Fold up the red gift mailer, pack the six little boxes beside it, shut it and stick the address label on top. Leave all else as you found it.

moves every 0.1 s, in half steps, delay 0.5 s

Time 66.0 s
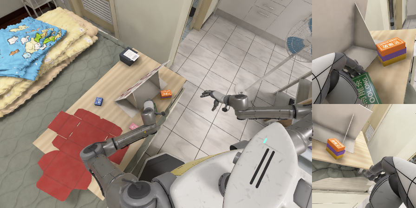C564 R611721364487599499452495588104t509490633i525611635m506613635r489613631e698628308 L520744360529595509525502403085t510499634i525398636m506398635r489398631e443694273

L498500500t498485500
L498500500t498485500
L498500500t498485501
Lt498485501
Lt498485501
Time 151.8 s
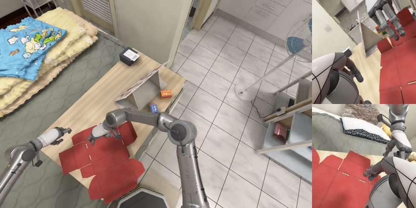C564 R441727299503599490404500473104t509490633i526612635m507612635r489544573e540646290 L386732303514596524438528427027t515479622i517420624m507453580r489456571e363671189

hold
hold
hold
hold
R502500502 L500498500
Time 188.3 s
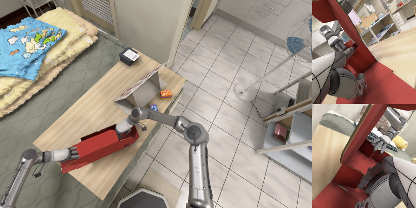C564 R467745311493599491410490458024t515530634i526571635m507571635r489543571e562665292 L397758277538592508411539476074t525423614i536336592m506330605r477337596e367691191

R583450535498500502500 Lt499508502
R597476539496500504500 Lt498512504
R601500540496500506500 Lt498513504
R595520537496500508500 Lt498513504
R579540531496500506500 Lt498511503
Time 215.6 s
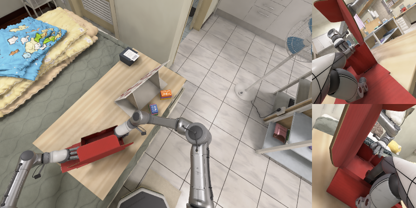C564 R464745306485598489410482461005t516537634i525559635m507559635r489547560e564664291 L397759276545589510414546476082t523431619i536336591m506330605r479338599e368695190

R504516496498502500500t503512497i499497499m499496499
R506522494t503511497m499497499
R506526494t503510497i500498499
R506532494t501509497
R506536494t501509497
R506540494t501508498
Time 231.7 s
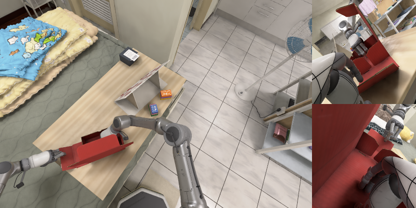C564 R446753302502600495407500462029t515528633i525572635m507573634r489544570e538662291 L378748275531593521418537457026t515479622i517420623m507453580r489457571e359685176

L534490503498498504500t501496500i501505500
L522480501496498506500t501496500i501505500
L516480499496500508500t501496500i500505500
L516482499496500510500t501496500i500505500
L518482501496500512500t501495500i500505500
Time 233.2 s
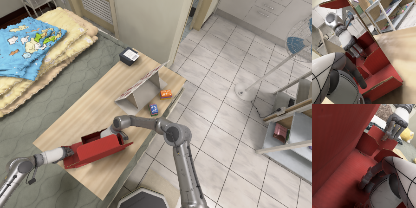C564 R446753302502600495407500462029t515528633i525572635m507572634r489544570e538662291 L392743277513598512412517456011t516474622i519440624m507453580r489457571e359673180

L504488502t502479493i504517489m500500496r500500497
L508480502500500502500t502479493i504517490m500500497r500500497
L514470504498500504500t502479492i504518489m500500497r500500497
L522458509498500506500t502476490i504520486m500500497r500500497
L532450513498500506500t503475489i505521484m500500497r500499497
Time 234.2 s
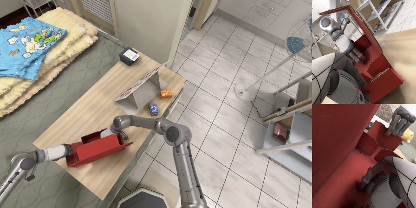C564 R446753302502600495407500462029t515528633i525572635m507573634r489544570e538662291 L395734279507599510409510461000t517464622i521450621m507453572r489456564e360665184

L549488520t503474488m500499499r499498499
L526496511500502502500t503474488
L486502494500502496500t503474488e496506496
L453508480504502490500t503474488e481516471
L433518472506500486500t503474488
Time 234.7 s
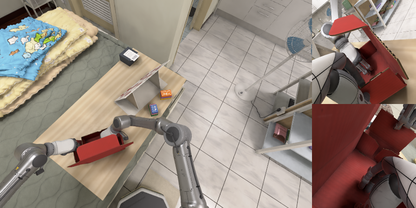C564 R446753302502600495407500462029t515527633i525572635m507572634r489544570e538663291 L410724285500600507408502460000t517464622i521450621m507452568r489455561e365657192

L433522472504500486500t502474488
L457516482502500492500t502474488i505521482
L484506493t502474488
Lt502474488
Lt502475488
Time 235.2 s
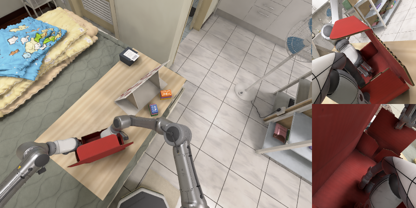C564 R446753302502600495407500462029t515528633i525573635m507573634r489544570e538662291 L405725283504600509408507460000t517464622i521450621m507451568r488453560e363658188

Lt502480491i504517487
Lt500493498i501506496
L500496500t500501500i500500501
L500494500i500499500
L498490500t500501500i499499500
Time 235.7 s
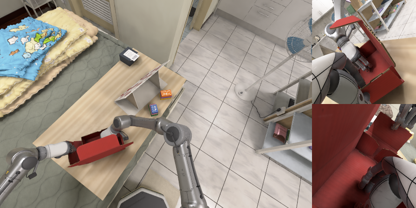C564 R446753302502600495407500462029t515528633i525573635m507573634r489544570e538662291 L400728281507599510409511460000t517463622i521450622m507451568r488453560e361662185

L492470496
L480450489498502498500t500503499i500498500
L453458474496502494500t499507499i498491501m500501504r500501503e493486484
L425482461494502492500t498509499i497484501m500502507r501503506
L408498455492502490500t498510500i497482501m500502508r501503507
L406500453492504490500t498510500i498485500m500502505r500502507
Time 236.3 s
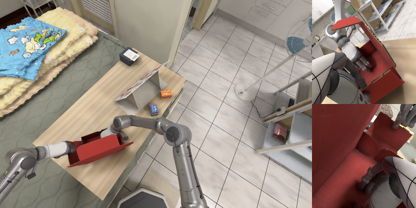C564 R446753302502600495407500462029t515528633i525573635m507573634r489544570e538662291 L399725281507599510409510460000t517466623i521448623m507451568r488453560e360660184

L406500455492504490500t498510504i499487500m499500505e496510488
L413500457492502492500t499507503i499492500m499499504r500500503
L445500472494502494500i499495500r500500502
Lt500500499
L500502500t501498498
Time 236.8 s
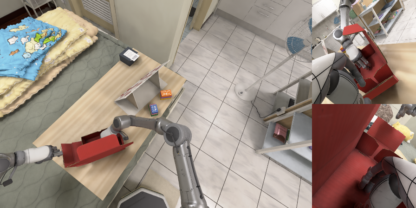C564 R446753302502600495407500462029t515528633i525573635m507573634r489544570e538662291 L381719271514599506409515462020t515478622i518428624m507454576r489457568e357660177

L502500502498500502500
Lt500498498
Lt500501502i500496504m500500505
Lt498509509i502486511m499495524
Lt496520511i506476511m499471546
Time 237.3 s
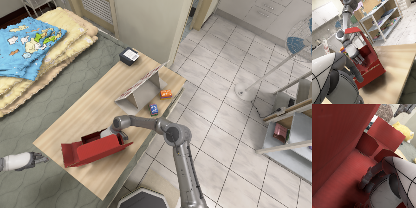C564 R446753302502600495407500462029t515527633i525572635m507572634r489544570e539663291 L369719265519598503409518463031t514483624i517420623m506453580r489457571e357661176

Lt496523508i506478507m500446547
Lt497518502i503486501m501446529
Li504494500m501462509
Lt499504499i503497499m501482500
hold
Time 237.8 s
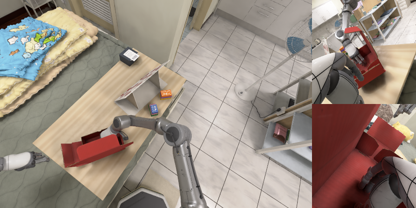C564 R446753302502600495407500462029t515527633i525572635m507572634r489544570e538663291 L369719265518598502409518463050t512491632i519403634m505447607r489457571e357661176

L502502500t500497500i501501500m500502499
L504510502t501493500i501506500m500508500
L504520502t501491500i500509500m500511500
L504526504t502490500i500510500m500511500
L504528502t502490500i500509500m500510500
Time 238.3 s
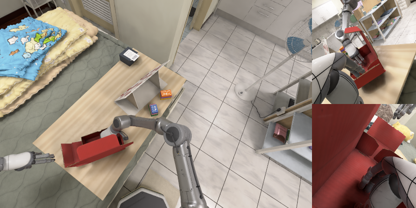C564 R446753302502600495407500462029t515527633i525572635m507572634r489544570e538663291 L369719265518598502409518463104t509510633i525388635m507388635r489457571e357661176

L504528502t502490500i500510500m500510500
L504528500t502489500i500510500m500511500
L502528502t502489500i500511500m500511500
L502526502t502489500i500511500m500511500
L502528500t502490500i500511500m500511500
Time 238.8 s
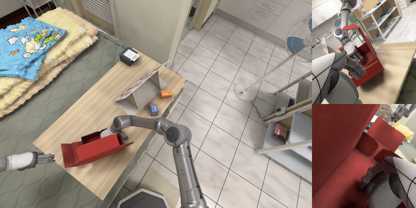C564 R446753302502600495407500462029t515527633i525572635m507572634r489544570e538663291 L370725266518598502409518463076t511495634i525402635m507404635r489457571e357664176

L506530502t501491500i500511500m500511500
L524548509502500494500t501491500i500511500m500509500e507526516
L543560520504500488500t501493500i500505500m500504500
L549544522507500484500t500499500i500504500m500503500
L547512520509500480500t500498500
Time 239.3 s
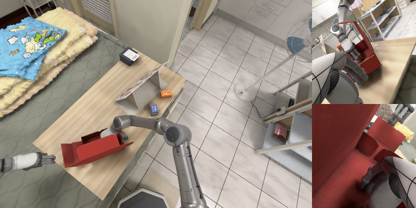C564 R446753302502600495407500462029t515527633i525572635m507572634r489544570e538663291 L370731266518598502409518463045t514480634i525418635m507419635r489457571e357668177

L545492518511500478500t499500500i500501500m500501500
L545492518511500476500t501488497i499506498m500505498r500500498
L535496515511500474500t500499500i500501500m501500500r501500500e510548504
L524498511511500474500t500497500i500502500m500501500e512562502
L518498507511500472500t500491498i500505499m500505499r500499498e514564502
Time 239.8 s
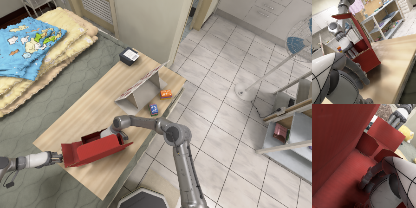C564 R446753302502600495407500462029t515527633i525572635m507572634r489544570e538662291 L379741270528596506411529464028t515472634i525428635m506428635r489457571e359676180

L522496509511500472500t500502501i500498500m500498501r500500501e518562505
L537490515511500472500m500497501e522564507
L555482524511500472500e528568509
L565480526509500478500e530566511
L567484526507500484500m500498500e528552513
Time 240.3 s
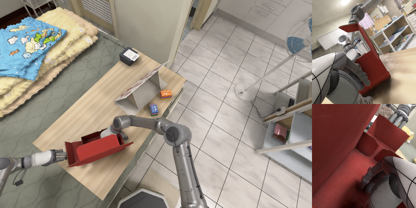C564 R446753302502600495407500462029t515527633i525572635m507572634r489544570e538662291 L388739273549586515420551468017t516465633i525432635m507432634r490456570e361688180

L563490526502500490500
L557496524500498496500m500499500
L547504520498498506500m500499501
L534510513496500514500
L522510509493500520500
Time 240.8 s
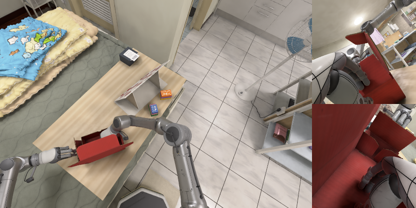C564 R446753302502600495407500462029t515528633i525572635m507572634r489544570e538662291 L402734279565573521432568473024t515469634i525429635m507429635r490457572e367703181

L514512506491500524500
L512516504487500528500
L512520504485500533500m500499501e493458520
L512522504485500537500e493452522
L508520504487500536500e497456522
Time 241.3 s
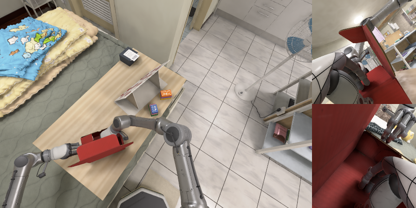C564 R446753302502600495407500462029t515527633i525572635m507572634r489544570e538662291 L412735283560578519428563471024t515470634i525429635m507430635r490457572e368703184

L506514502491500522500m500502500
L502506502i500501501
Lm500502500
hold
Lm500502500
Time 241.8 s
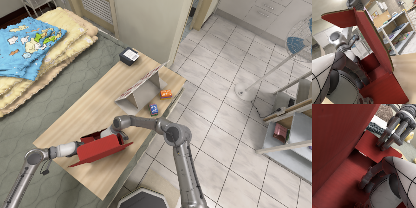C564 R446753302502600495407500462029t515528633i525573635m507573634r489544570e538662291 L414740284536593509414537465026t515470634i525428635m507427636r490457572e366693188

L502502500498500504500t501489498i500508498m500507498r500500499
L504504502496500510500t502475492i499515496m499513495r500500497
L504504504494500514500t504463484i497520492m499519491
L502502502496500514500t504466484i497517493r500500497
L500498500496500514500t503467485i497516494m499514494r500500497
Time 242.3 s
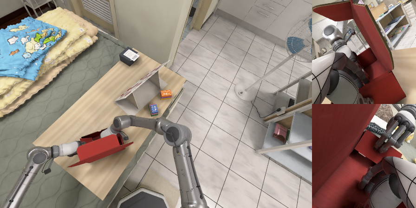C564 R446753302502600495407500462029t515528633i525573635m507573634r489544570e538662291 L414741284532594508413533464026t515470634i525428636m507428636r490457572e366692189

L498498500496500510500t503468485r500500497
Lt503468486i498517494m499515494r500500497
L496498500t503468485i498518493m500516493r500500497
L496498500502500498500t502468485r500499497
L494500498506500488500t502469485r500499497
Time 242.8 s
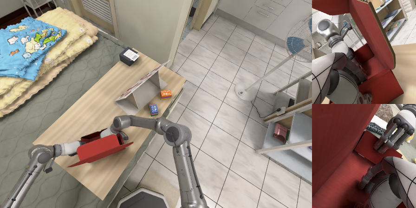C564 R446753302502600495407500462029t515528633i525573635m507573634r489544570e538662291 L413742284522597504410522463011t517462632i525435634m506435633r490457568e366688191

L492500496509498478500t502469485
L490500496511498472500t502469485r499499498
L490500496511500470500t502469485i496519492
L490500496511500470500t501470486i496520492m498518491r499499499e506536490
L490500496513500470500t501471486r500498499
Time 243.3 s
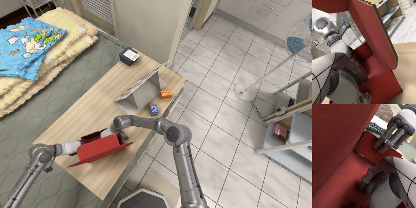C564 R446753302502600495407500462029t515528633i525573635m507573634r489544570e538662291 L413742284523597504410523464010t517461633i526435635m507435634r490456563e366689190

L490500496513500470500t501472486m499519490
L490502498511500472500t500472487i497522491
L494500498507500482500t500473487m500520489
L496498498t500474488i496523490
Lt499474488
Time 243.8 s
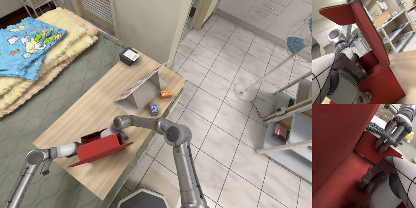C564 R446753302502600495407500462029t515528633i525573635m507573634r489544570e538662291 L412742283546588513418547467010t517459632i525433636m506433636r489454561e367698186

Lt499474488
L498498498500500502500t498478491i496519492m498518490
L500500500496500510500t498482493i497518493m498516491
L502502500493500516500t497484494
L504506502491500520500t497486495
L504508502489500524500t496487495i497517493m499515492
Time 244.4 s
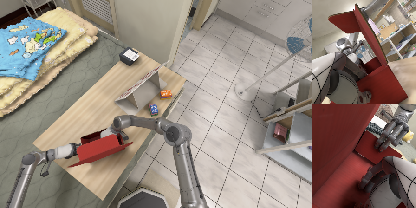C564 R446753302502600495407500462029t515528633i525573635m507573634r489544570e538662291 L412743283556581517425558469009t517458631i526432636m508433636r489453560e369703185

L506512502487500530500t496487495i497516494m499514493e495460518
L506518502487500534500t496487496i497515495m499513494e497456522
L506524502487500534500t496487496i498513496m499512495
L506530502487500530500t496487496
L504534502t501484495i498510497m500509497
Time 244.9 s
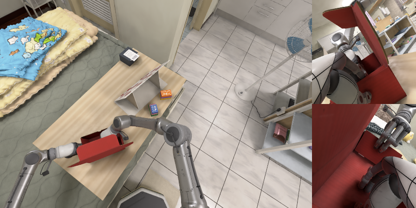C564 R446753302502600495407500462029t515528633i525573635m507573634r489544570e538663291 L412743283543589512417544466010t517459632i526433635m507433635r489453560e367698187

L502530500t501484494m500508497
L500526498t501483494
L500524498t501484494
Lt501484494
Lt501484494
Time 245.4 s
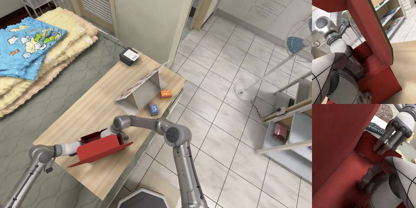C564 R446753302502600495407500462029t515528633i525573635m507573634r489544570e538663291 L413745284520598503409520463008t517460632i526436635m507436634r489453560e367688192

L500522498t502477490i498513495m499511495
L500516498t503471486i498517493m499514493
L502510498t503470486m499515493r500501500
L502506498t503471485
Lt503470485i496516493
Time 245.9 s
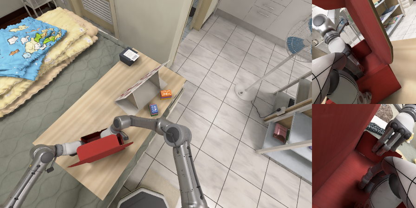C564 R446753302502600495407500462029t515528633i525573635m507573634r489544570e538663291 L413745284520598504409520463007t517459632i525436635m507436634r489453560e367689192

L502508498t503470485
L502510498t503471485
Lt503471485
Lt503471485
Lt503471486
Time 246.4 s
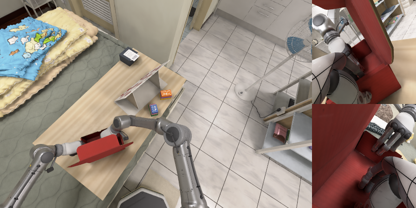C564 R446753302502600495407500462029t515528633i525573635m507573634r489544570e538663291 L412745284519598503409519463006t517459632i526437635m507437634r489453561e367688191

Lt503471486
L502508500t503471486
L502502498t503471486
L500496498500498494500t503471486
L500492498504498488500t503471486
L498490498504500486500t503471485
L500488498504500490500t503471485
L500490500t503471485
L502496500498500504500t503471485
L502500500496500508500t503471486m498515492
Lt503471486
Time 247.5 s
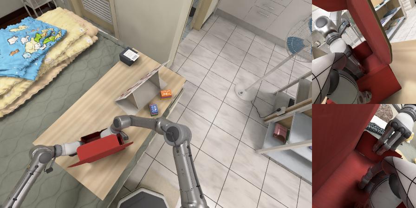C564 R446753302502600495407500462029t515528633i525573635m507573634r489544570e538662291 L412745284525597505410525463006t517459632i525437635m507436634r489453560e366690190

Lt503471486
Lt503471486
Lt503471486
Lt503471485
Lt503471485
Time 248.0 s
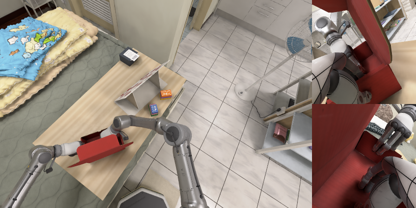C564 R446753302502600495407500462029t515528633i525573635m507573634r489544570e538662291 L412745284523597504410523463006t517459632i525437635m505437634r489453560e366690190

L502494500t503471485
Lt503471486
Lt503471486
Lt503471485
Lt503471485
Lt502471485
L502502500498500504500t502471485
L502510500498500506500t502471485
L502516500498500506500t502471486m500515492e504494508
L502524500t502471486e506502508
L502530500t502471486
L502536498t503471486m501513493
L502538498t503471486
Lt503471486
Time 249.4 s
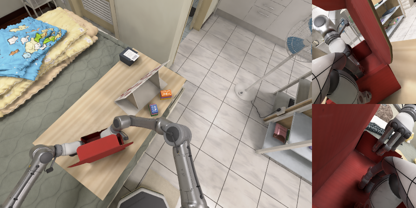C564 R446753301502600495407500462029t515528633i525573635m507573634r489544570e538663291 L412745284520598504409520463005t517458632i525437634m505437634r489453560e367688191

Lt503472486
Lt503472486
Lt503472486
Lt503472486
Lt503473487i498514494m498511494
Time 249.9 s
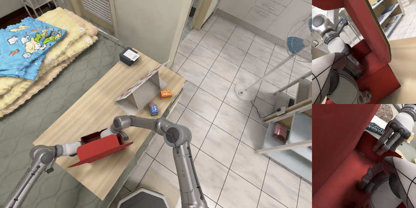C564 R446753301502600496407500462029t515528633i525573635m507573634r489544570e538663291 L412745284519598505409519464003t517458631i525439634m508439633r489453560e367688191

Lt501481492i499510496m498508496
L502534498t501486495i499507498m499505498
Lt500491497i499505499m500503499
L502536498t500493498i499503499m500502499
L502538498t500495499m500501499
L502538498t500495499i500502499
L502538498t500495499i500501500m501500500
Lt500495499m500499501
Lt500495499
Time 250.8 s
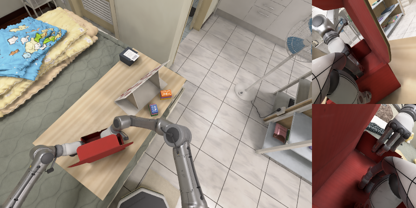C564 R446753301502600496407500462029t515528633i525573635m507573634r489544570e538663291 L412745284519598505409519464004t517459632i525438634m506438633r489453560e367688191

Lt500495499i500500499
Lt500495499
Lt500495499i500499500
Lt500494498
R504518498 L498524496t501487495i499504499m500503498r500501502
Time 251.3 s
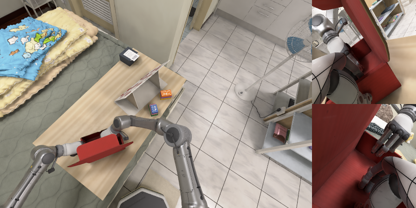C564 R446753302502600496407500462029t515528633i525573635m507573634r489544570e538663291 L413746284519598506409520464008t517462633i525439634m507438634r489453559e367689191

R504514498 L498510494t501482493i499507498m500506497
R504510496 L498502492492498498500t501482494
R504506496 L498494490t501482494i499507498m500506498
R509504484 L503492480t501482493i499508497
R513504468500502500500 L507494470496500498500t501482494i498510497m499508497r500500499
R518506453500504500500 L511494458498502498500t501483494i498511496m499509496
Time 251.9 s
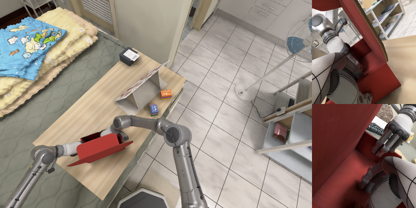C564 R446753302502600495408500462029t515528633i525573635m507573634r489544570e538663291 L413746284519598505409519464006t517461633i525439634m506439633r489453560e367689191

R520506443 L514496450498504498500t501483494
R522506439498504498500 L514498448498504500500t501482493i498511496m500509496e485496471
R522506441498504498500 L514498448498504500500t501482493e485492471
R520506447498504498500 L512498452500504500500t501482493e487494474
R520506453 L511498460500504498500t501482493
